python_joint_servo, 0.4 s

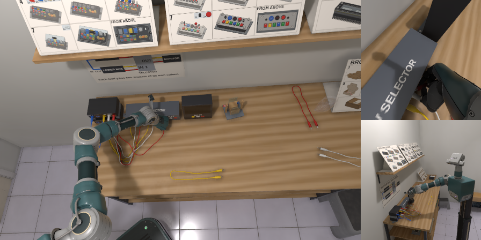R joints 75 15 123 67 -85 -42 43, 440 -585 18, 42 22 -88, -52 -73 -43, 0, tips 7 38 104, 19 53 107, 6 45 63, -10 43 56, -22 42 51. Torso joints 851. Base. Camera -162 -434 1276, 38 -19 -91, -61 -79 -10
arm.servo_j([1.304, 0.262, 2.153, 1.174, -1.487, -0.733, 0.758])
arm.gripper.move(0.000)
arm.move_thumb(0.007, 0.038, 0.104)
arm.move_index(0.019, 0.053, 0.107)
arm.move_middle(0.006, 0.045, 0.063)
arm.move_ring(-0.010, 0.043, 0.056)
arm.move_little(-0.022, 0.042, 0.051)
torso.move(0.851)
base.move(0.000, 0.000, 0.000)

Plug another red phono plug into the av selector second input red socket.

arm.servo_j([1.304, 0.261, 2.147, 1.166, -1.494, -0.737, 0.770])
arm.move_thumb(0.021, 0.056, 0.093)
arm.move_index(0.024, 0.034, 0.093)
arm.move_ring(-0.010, 0.043, 0.055)
arm.move_little(-0.021, 0.041, 0.052)
base.move(0.000, 0.000, 0.001)
